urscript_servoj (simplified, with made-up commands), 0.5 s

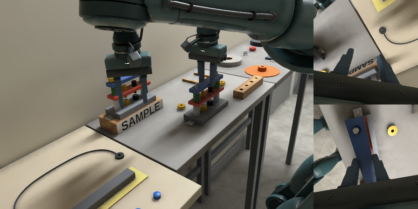R joints 101 13 -109 104 -83 71 -2, 378 8 115, -1 1 -100, 100 0 -1, 29. L joints 116 58 -124 109 -81 75 1, 430 289 152, 0 0 -100, 71 71 0, 51. Torso joints 441. Base. Camera -59 717 456, 61 -65 -45, -75 -66 -7
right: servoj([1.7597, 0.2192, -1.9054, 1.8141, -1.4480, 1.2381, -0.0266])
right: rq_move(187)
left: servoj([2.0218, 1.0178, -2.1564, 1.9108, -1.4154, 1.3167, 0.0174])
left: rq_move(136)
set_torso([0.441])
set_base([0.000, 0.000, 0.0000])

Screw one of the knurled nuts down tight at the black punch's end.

right: rq_move(159)
set_base([0.000, 0.000, -0.0001])
